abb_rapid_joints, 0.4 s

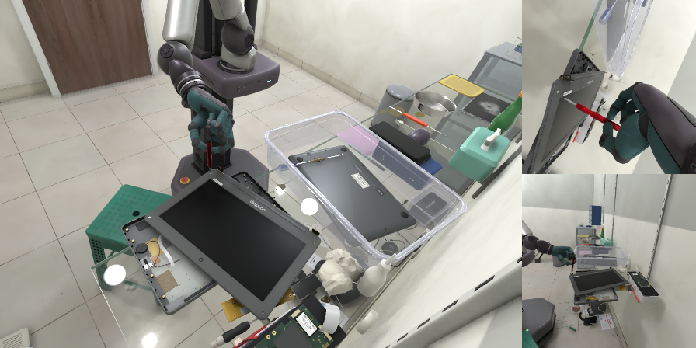R joints 79 31 27 103 -92 -37 -25, 496 -411 109, 64 -64 -42, 68 73 -8, 0, tips 18 36 107, 19 55 108, 6 45 63, -10 43 56, -22 42 51. Torso joints 582. Camera 878 -664 503, -48 53 -70, 65 75 12
MoveAbsJ [78.8,31.3,27.1,102.7,-91.8,-37.3,-25.4], vmax, fine, tool0;
g_MoveTo 0.0;
Set_thumb [17.9,35.7,106.8];
Set_index [18.6,55.2,108.4];
Set_middle [6.5,45.3,62.7];
Set_ring [-10.4,43.1,55.6];
Set_little [-21.9,41.9,51.0];
Set_torso [582.3];

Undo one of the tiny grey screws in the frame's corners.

MoveAbsJ [77.7,30.8,28.1,102.6,-81.8,-31.6,-19.8], vmax, fine, tool0;
Set_thumb [18.6,41.1,104.5];
Set_index [19.5,48.6,104.5];
Set_ring [-10.8,43.6,55.7];
Set_little [-21.6,41.8,51.9];
